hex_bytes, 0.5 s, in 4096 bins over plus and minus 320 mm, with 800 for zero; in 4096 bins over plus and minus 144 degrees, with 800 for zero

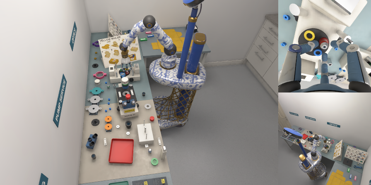R -116 1163 1335, 7 100 -3, 9 -4 -100, 38, tips 0 -27 147, 23 13 146, -24 14 146. Base. Camera 2093, 0 75 66, 100 0 0

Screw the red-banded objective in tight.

7F87F986B8028044AACA48008228007ED7F380081A7F3800800800800
